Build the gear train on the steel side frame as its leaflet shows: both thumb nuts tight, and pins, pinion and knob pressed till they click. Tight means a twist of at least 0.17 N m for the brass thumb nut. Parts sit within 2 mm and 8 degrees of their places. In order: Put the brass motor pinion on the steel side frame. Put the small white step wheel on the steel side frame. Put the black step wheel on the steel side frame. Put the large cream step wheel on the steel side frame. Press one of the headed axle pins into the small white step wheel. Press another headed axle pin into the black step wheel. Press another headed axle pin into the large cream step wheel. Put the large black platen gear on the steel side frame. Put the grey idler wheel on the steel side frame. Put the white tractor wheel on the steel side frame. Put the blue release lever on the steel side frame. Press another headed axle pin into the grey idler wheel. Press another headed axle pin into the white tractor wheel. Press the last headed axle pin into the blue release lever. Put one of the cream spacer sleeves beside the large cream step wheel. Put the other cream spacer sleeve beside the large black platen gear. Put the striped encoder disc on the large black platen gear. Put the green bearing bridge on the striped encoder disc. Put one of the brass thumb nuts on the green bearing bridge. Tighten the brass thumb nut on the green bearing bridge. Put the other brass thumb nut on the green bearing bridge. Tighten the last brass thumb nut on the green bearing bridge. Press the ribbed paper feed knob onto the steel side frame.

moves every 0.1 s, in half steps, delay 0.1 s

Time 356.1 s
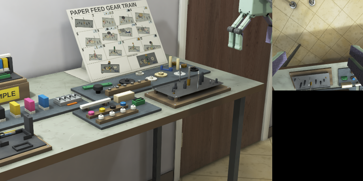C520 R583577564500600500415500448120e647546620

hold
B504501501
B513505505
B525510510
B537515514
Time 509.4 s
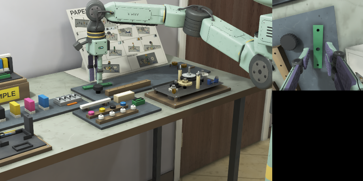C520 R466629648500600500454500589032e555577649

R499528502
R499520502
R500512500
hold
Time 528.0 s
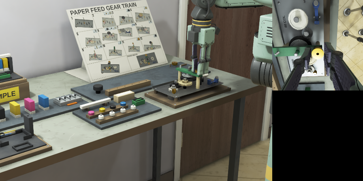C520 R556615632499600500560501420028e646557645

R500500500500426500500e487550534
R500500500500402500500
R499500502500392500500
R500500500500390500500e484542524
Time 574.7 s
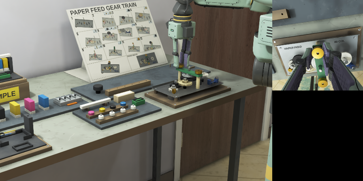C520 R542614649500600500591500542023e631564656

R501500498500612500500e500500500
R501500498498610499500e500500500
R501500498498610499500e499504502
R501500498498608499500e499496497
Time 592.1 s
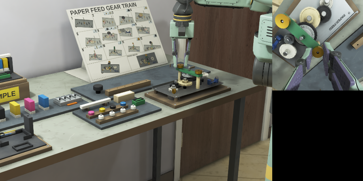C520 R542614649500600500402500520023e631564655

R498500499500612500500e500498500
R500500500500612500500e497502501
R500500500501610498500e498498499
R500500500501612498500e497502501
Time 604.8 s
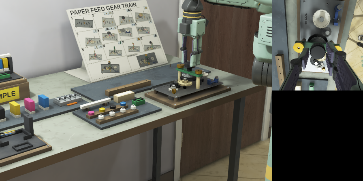C520 R549609641500600500570500428039e637566655

R500498500
R500482500
R500464500
R506448494e496482492
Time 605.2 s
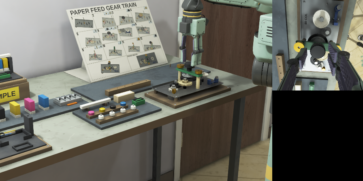C520 R549608641500600500570500428045e637566654

R514434483500500500540e502476488
R527428468500500500540e510472482
R536430457500500500540
R539440456500500500540
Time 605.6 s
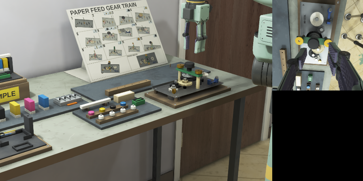C520 R552594637499600500570501428048e637560652

R533452460499500497540
R524464470499500497540
R517478480498500499540
R509490490498500499539
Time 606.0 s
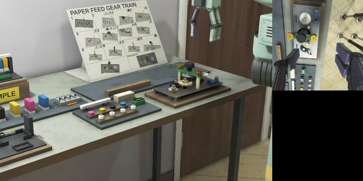C520 R559583629500600501570501428081e641555647

hold
hold
hold
hold
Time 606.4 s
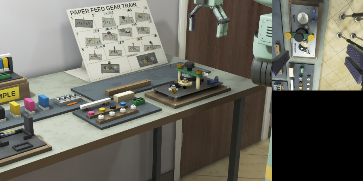C520 R560582627500600500570500428116e642555646

hold
hold
hold
hold
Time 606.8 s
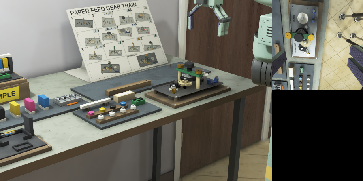C520 R560582627500600500570500428120e642555646

hold
hold
hold
hold
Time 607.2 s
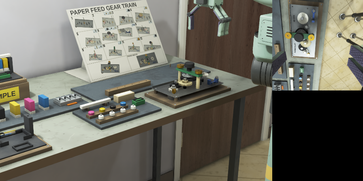C520 R560582627500600500570500428120e642555646

done
